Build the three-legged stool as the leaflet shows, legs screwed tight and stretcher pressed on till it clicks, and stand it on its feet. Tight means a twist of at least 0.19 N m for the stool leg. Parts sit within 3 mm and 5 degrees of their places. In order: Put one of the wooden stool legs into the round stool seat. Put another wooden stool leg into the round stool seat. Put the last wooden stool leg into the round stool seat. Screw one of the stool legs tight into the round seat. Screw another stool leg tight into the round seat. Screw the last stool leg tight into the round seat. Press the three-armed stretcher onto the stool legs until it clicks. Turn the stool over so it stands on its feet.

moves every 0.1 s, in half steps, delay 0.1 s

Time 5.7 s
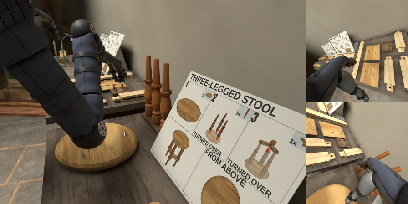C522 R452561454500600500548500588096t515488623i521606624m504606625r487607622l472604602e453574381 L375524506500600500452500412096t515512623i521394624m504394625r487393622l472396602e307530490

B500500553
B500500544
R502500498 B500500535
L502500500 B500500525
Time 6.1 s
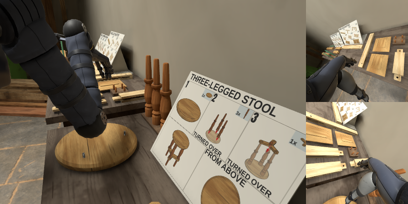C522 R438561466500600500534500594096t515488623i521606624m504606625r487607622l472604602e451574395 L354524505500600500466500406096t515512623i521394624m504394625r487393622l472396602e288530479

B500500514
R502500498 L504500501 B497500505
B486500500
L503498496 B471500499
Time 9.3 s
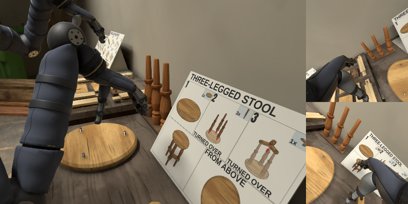C522 R475562381500600500586500551096t515488623i521606624m504606625r487607622l472604602e440574319 L436524464500600500414500449096t515512623i521394624m504394625r487393622l472396602e366529486

hold
Ri501500500r500489501l500498501
Ri502500500m501500500r500458494l502476507
Rm502500500r502436467l506446496
Ri502500500m502500500r503447447l507438468
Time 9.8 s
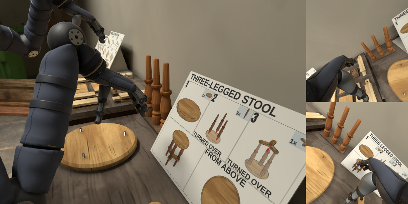C522 R475562381500600500586500551096t515488623i522605624m504606625r487592623l472599605e440574319 L436524464500600500414500449096t515512623i521394624m504394625r487393622l472396602e366529486

Rr502475452l504460454
Rl502486464
Rr500500493
Rr500500498l501500497 Lt503502499i500501500m500501500r500501500l500501500
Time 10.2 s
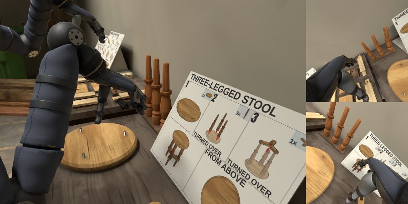C522 R475562381500600500586500551096t515488623i524605624m506606625r490540569l478538566e440574319 L436524464500600500414500449096t515512623i521394624m504394625r487393622l472396602e366529486

Rl501500498 Lt501512495m500515500r500511501l501512506
Rl501500498 Lt501518492i500502500l500511505
Rr500500499 Lt500517492i500506501r500510500l500508504
Rl500500498 Li500507501m500504500r500507499l500504501
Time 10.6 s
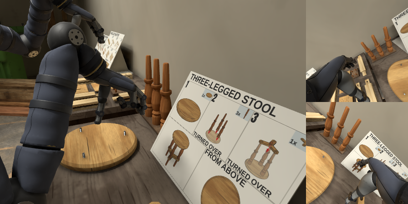C522 R475562381500600500586500551096t515488623i524605624m506606625r490540567l479538562e440574319 L436524464500600500414500449096t517521619i521396624m504405625r488402622l472404606e366530486

Lt500506496i500508501
Li500507500
Rl500501499 Li500507500
Li500504500
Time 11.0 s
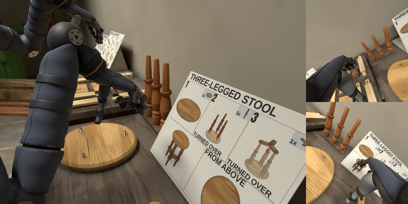C522 R475562381500600500586500551096t515488623i524605624m506606625r490540566l479538561e440574319 L436524464500600500414500449096t517530615i521405626m504409625r488408621l473411609e366530486

hold
hold
R500494490500486500500t500505501i500492501m500495500 L524528516482500485500e453512503
R499488482500470500500t500512501i500485501m500488500 L548556530466498471500e422538496
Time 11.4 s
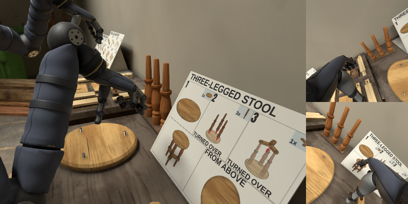C522 R475561381500600500585500552096t515488623i524605624m506606625r490540566l478539560e440574319 L437524464502600498414501449096t517531614i521409625m504409625r488408621l473411609e366529486

R497486479500466500500i500486501m500488500 L555566539459496463500
R499486480500466500500t500513500i500489500m500488500 L557566539457498461500
R501486478500466500500t500512500i500496500m500488500e522488461 L559568537459498461500
R501486478502466500500t500507500i500496500m500495500e532480448 L559568535459496463500
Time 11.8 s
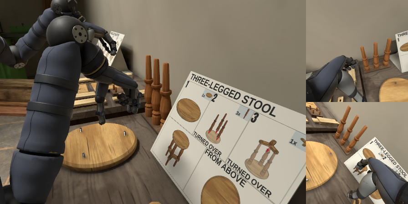C522 R475558376500600500569500572073t515502624i524588626m506592625r490540566l478539560e442573313 L450538471526591468415506447096t517531614i521409625m504409625r488408621l473411609e352540483

R499488478502466500500t500505500i500497500m500495500e533476442 L559570535459496463500
R499488478500466500500t500506500e533472442 L557570537459496461500
R499486478500466500500t501520499i499491500m500491499r500501498l501500498e531468442 L557572537459496461500
R499486478500466502500t500507500i500497500m500496500r500501500l500500499e527466443 L559574537459494461500
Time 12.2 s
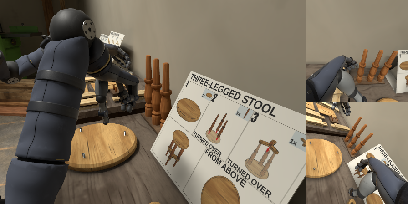C522 R475556371501600500548500588059t515511624i524585626m506585625r490540566l478539560e449567301 L463552478549567444419511443096t517531614i521409625m504409625r488408621l473411609e349554473

R499488478500466502500t500495500i500501500m501500500r500500501l501500500e525462445 L561574536459494463500
R499488478500466502500l500500501e524462447 L560574533459496463500
R501488480502468500500m500503500e516472460 L558568531461496466500
R501488480502470500500t500497500e511476467 L554564528464496468500
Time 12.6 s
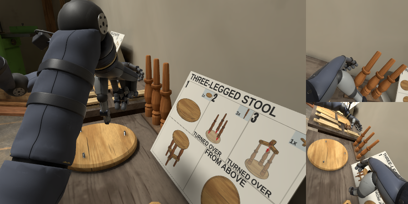C522 R475553367500600500524500597058t515511624i524584626m507584625r490540566l479539560e455559289 L477566485563532430423513437096t517531614i521409625m504409625r488408621l473411609e360564461

R499490480500470502500e514468464 L540546516475498478500
R499488480500468500500e515468468 L520520503489498490500
R498490484500476500500e509480481
hold
